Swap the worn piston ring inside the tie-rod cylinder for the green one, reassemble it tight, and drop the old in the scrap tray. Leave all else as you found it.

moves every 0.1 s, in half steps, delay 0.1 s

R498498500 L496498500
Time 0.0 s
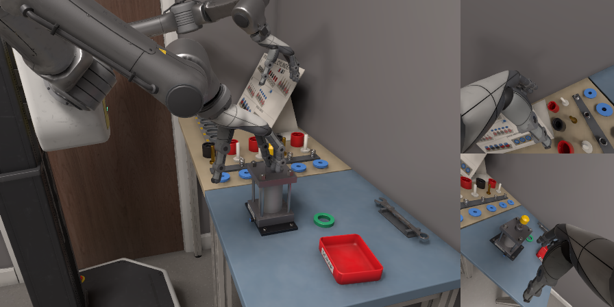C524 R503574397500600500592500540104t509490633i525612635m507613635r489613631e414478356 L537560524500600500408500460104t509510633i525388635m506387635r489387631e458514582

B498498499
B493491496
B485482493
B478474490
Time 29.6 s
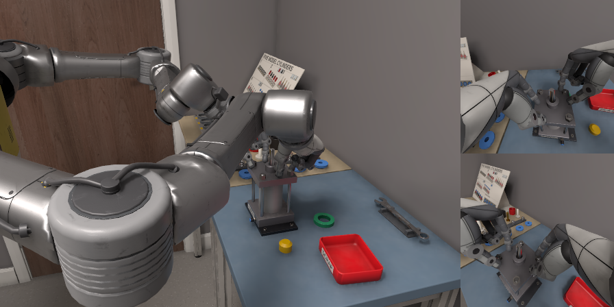C524 R527586420474591533578499563010t516534634i516572636m507547580r489543572e469546313 L514586432526591466422499438014t515473635i516433636m507453580r489456572e438544513

R536498532i500496499 L460500470t501496500
R534498506i500500499 L462498498
R525498481500500500500i500502500 L469498522t500501500
R526498465 L472500531t500501500e482498533
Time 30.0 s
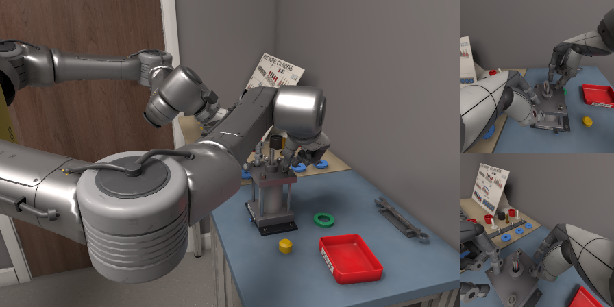C524 R532586424473590533577500563011t515530635i517566635m507547580r489543572e472546320 L508586429527590466422500438006t516465634i517433636m507453580r489456572e439546510

R524500457t501506499 L484506539t500501500e482494533
R488500463t502510499 L512510541t500501500
R461498472t501504500 L536506532
R460496496t500501500 L532496502
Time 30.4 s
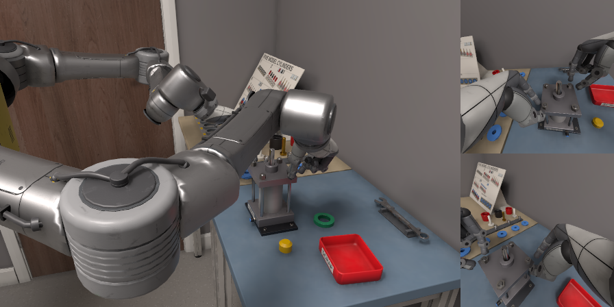C524 R533587416473591533578500563007t516534634i517567635m507547580r489543572e471546316 L509587436527590467422500438007t516466634i516432636m507453580r489456572e436545517

R467496520t500499500 L523494477
R470500534 L524496469
R478502539t500499500i501492499 L517498471t501492499
R510500542i501490499 L482500467t502490498e515500473
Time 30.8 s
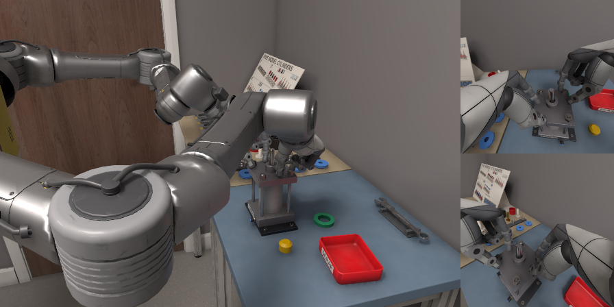C524 R527586420474591533578500563010t516534634i516572636m507547580r489543572e469547313 L514586432526591466422499438016t514475636i516433636m507453580r489456572e438545512

R536498532i500496500 L460500470
R534498504i499500500 L462498498
R525498479i500502500 L469498522t500501500
R526498465e500492496 L472500531t500502501
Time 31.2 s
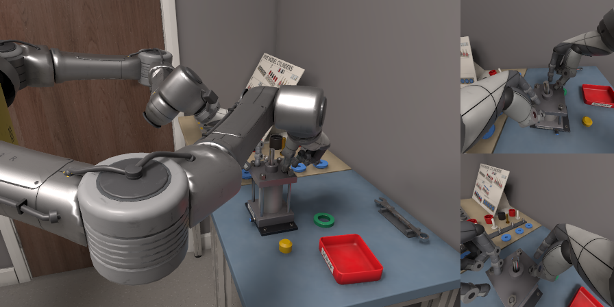C524 R532586424472590533577501563010t515531635i517566636m507547580r489543572e472547320 L508586429527590466422500438005t516464634i517433636m507453580r489456572e439545511

R524500455t501505499i500501500 L484506539
R488500461t502510498 L512512543i499505498
R461500472t501503499 L534512534i499502499
R460496498 L532498504i500501500
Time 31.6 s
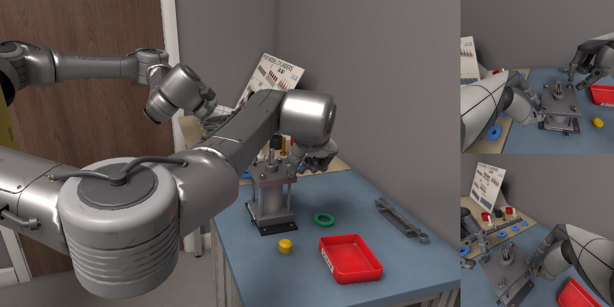C524 R533587416473591533578500563007t516534634i517567635m507547580r489543572e470546315 L509587436527590467422500438007t516466635i517433635m507453580r489456572e436545517

R469494522t500499501 L523494477i500499501e519494471
R470498534 L524496469e522492465
R478502539i501493499 L516498469t502492498
R510500542i501491498 L484498467t502490498
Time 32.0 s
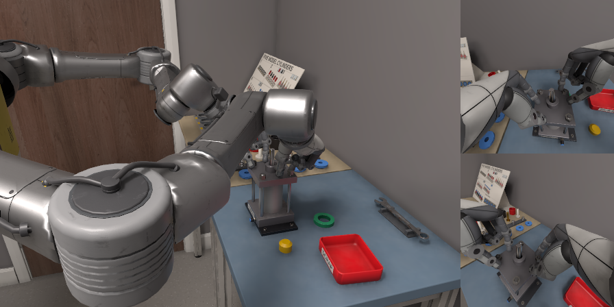C524 R527586420474591533578500563010t516534635i516572636m507547580r489543572e469546313 L514586432526591466422499438016t514475636i517432636m507453580r489456572e438544513

R536498532 L462500470t502488498
R534500504i500499500 L462500496t501496499
R525498479i500501501 L469498522t500501500
R526498465 L472498531
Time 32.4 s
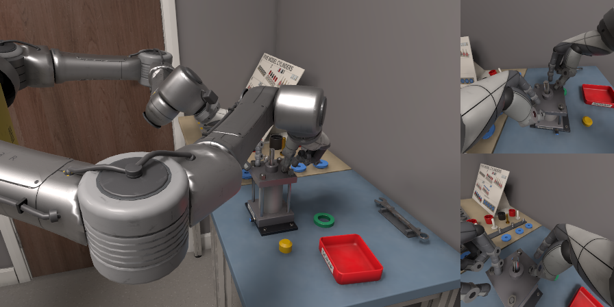C524 R532586424472590533577501563010t515531635i517567635m507547580r489543572e472547320 L508586429527590466422500438005t516463634i518430636m507453580r489456572e439545510

R524500455t501506498i500501500 L482504539i499506498
R486500461t502510498e488494467 L512500539i500512497e485492525
R459498472t501504499 L536498530i500507498e496488508
R460496496t500501500 L532494502i499501500
